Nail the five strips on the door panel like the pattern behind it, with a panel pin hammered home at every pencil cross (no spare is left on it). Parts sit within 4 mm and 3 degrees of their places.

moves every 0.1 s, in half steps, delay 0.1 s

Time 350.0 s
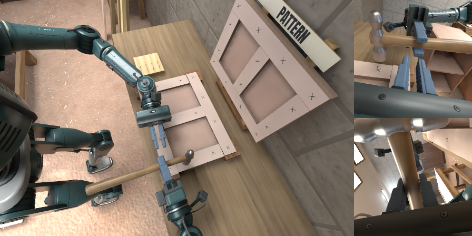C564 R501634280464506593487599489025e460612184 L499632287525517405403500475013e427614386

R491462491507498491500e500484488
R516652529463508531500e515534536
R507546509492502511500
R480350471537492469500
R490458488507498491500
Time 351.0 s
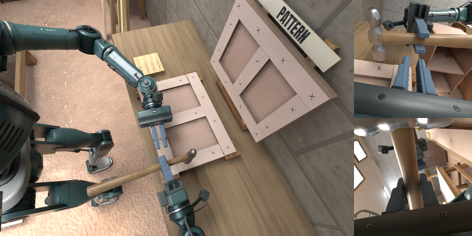C564 R498615276460497592501600503023e460609182 L498632287525517405403500475013e427614386

R507548509492502511500e503510508
R482356473537492469500e491460466
R491460491505498493500
R514648526464508529500
R507546509494502511500
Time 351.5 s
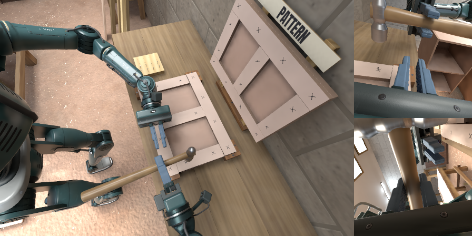C564 R499626278462504593493600493023e461612185 L498632287525517405403500475013e427614386

R482356473537492469500
R491460489505498491500
R516650527464508529500
R507546509492502511500
R480352473537492467500
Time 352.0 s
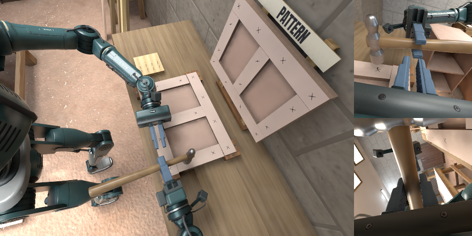C564 R501635280463505593487599490025e460613185 L499632287525517405403500475013e427614386

R489458490505498491500e500480486
R518650529462510529500
R516592527473508522500
R496416499504502486500
R488394488508498483500
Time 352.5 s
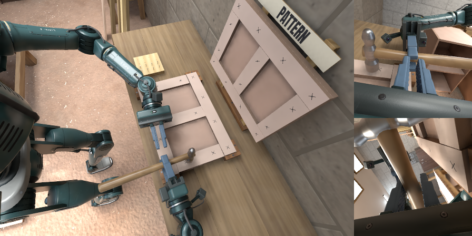C564 R500631280465508593489599488024e461609182 L499632287525517405403500475013e427614386

R495452495
hold
hold
hold
hold
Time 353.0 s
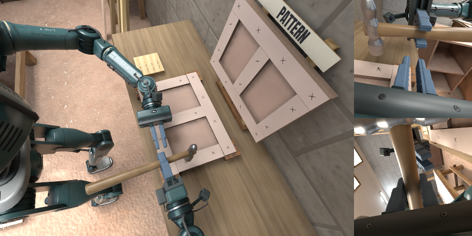C564 R499620279464506593494599491023e460608181 L499632287525517405403500475013e427614386

R485446478516496484500
R475424462525494477500
R499564492493504509500
R524698530462512543500
R507548511492502511500
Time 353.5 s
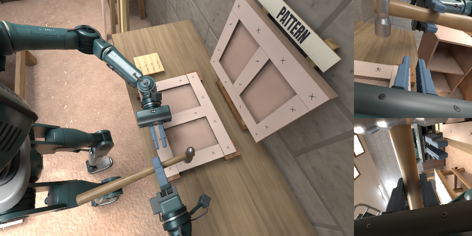C564 R498626277465506593492599491023e459611182 L498632287525517405403500475013e427614386

R477352475531490464500e489452464
R491460491505498491500
R518654527467510534500
R507546509494502513500
R477348475531490466500
